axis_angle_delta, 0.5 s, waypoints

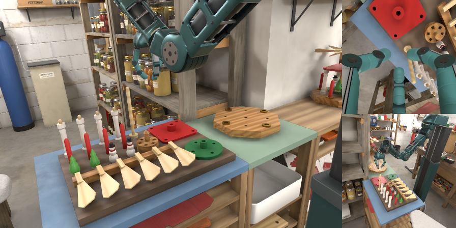R 578 101 1040, 0 -1 -100, -55 83 -1, 30, tips 0 -24 153, 20 12 152, -20 12 152. Base. Camera -216 317 1213, 88 -30 -36, -35 -94 -6

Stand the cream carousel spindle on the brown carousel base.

position: 0.6 8.5 -1.5; rotation: 0.05 0.02 1.00 6.8; gripper: 3.1; thumb: 0.0 0.0 0.0; index: 0.0 0.0 0.0; middle: 0.0 0.0 0.0
base: 0.0 0.0 0.0
